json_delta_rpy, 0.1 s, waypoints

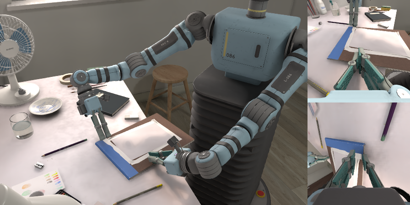R 472 -369 781, 17 56 -81, -23 -78 -59, 20. L 472 -131 785, -9 -88 -46, -99 11 -1, 0. Camera 1026 258 1459, -69 -48 -55, -57 82 -1

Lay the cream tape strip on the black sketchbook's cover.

{"right": {"position": {"x": 2.2, "y": 0.0, "z": -1.2}, "rotation": {"roll": 0.1, "pitch": -0.1, "yaw": -0.1}, "grip": 0.17}, "left": {"position": {"x": 0.0, "y": -1.2, "z": -9.0}, "rotation": {"roll": 0.6, "pitch": 0.4, "yaw": -0.3}}}
